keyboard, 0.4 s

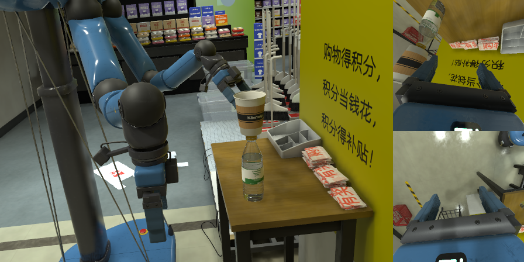R -105 383 577, 0 100 0, -6 0 100, 94. L 131 335 1143, 53 71 -46, 56 11 82, 94. Camera 596, -3 35 94, 100 9 0

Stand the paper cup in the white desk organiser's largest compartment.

L> a36 r36 s47 k6 e8 l12
